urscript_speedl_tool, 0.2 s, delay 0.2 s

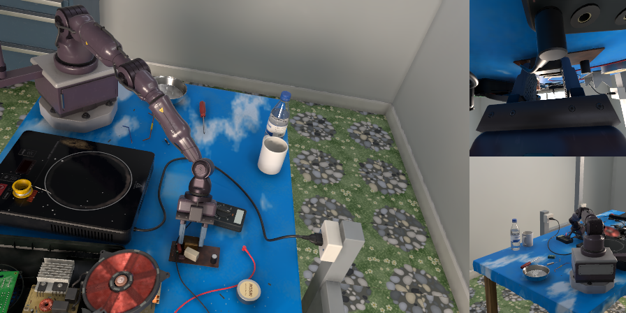R 43 894 701, -3 82 -57, 100 1 -4, 40. Camera 1644, 11 65 75, 99 -17 0

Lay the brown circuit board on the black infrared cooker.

speedl(in_tool([0.005, 0.022, -0.010, -0.07, 0.01, -0.10]), a=5)
rq_move(164)
